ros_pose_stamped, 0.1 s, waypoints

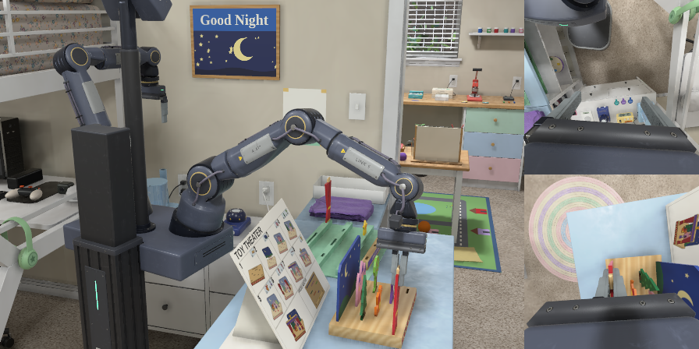R -1 -791 167, -29 -5 -95, -17 99 0, 5. L 351 273 411, 0 0 -100, 0 100 0, 110. Base. Camera -1258 -1175 789, 82 50 -27, 52 -86 0
right_pose: {position: {x: -0.0011, y: -0.7907, z: 0.1670}, orientation: {x: 0.085, y: -0.985, z: 0.013, w: 0.150}}
right_gripper: {position: 0.0053}
left_pose: {position: {x: 0.3506, y: 0.2732, z: 0.4107}, orientation: {x: 0.000, y: -1.000, z: 0.000, w: 0.001}}
left_gripper: {position: 0.1100}
base: {forward: 0.0000, left: 0.0000, turn_left: 0.000}

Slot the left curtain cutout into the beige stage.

right_pose: {position: {x: -0.0014, y: -0.7909, z: 0.1670}, orientation: {x: 0.085, y: -0.985, z: 0.013, w: 0.150}}
right_gripper: {position: 0.0133}
left_pose: {position: {x: 0.3512, y: 0.2737, z: 0.4106}, orientation: {x: 0.000, y: -1.000, z: 0.000, w: 0.001}}
